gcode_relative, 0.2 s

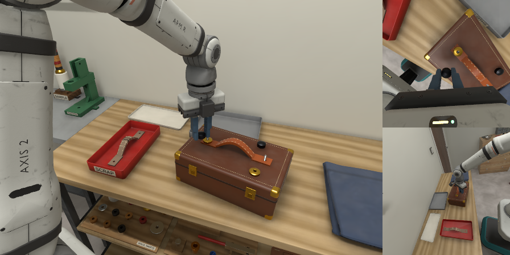R 511 -9 978, -1 -1 -100, 82 -57 0, 24. Camera 58 -292 1355, 68 48 -56, 56 -83 -1

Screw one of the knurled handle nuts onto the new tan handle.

G91 G1 X4.8 Y0.3 Z29.4 A0.3 B0.4 C8.2 S0.2
